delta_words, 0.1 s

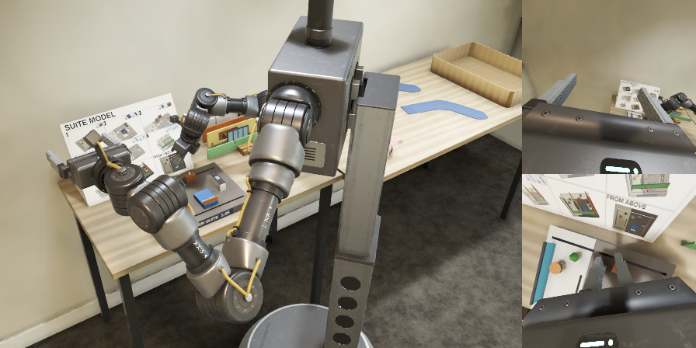R -288 1096 1549, -39 90 19, 45 0 90, 22. L -374 616 912, -65 7 76, 76 6 65, 110. Base. Camera 2022, 0 60 80, 100 -1 0

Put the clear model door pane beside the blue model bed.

R right 29 up 3 away 64 ccw 12 L away 1 tipaway 0
